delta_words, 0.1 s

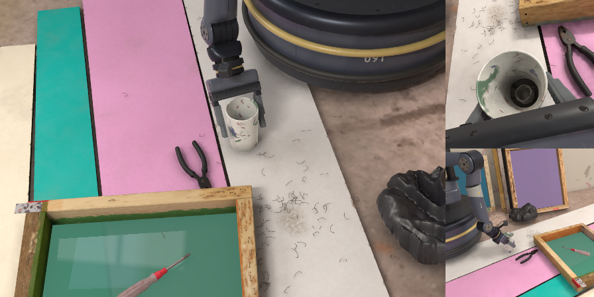R -28 1050 965, 18 77 -61, -96 0 -29, 79. Camera 1116, -5 76 65, 100 7 0

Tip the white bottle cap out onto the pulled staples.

R right 0 tipaway 0 close 7
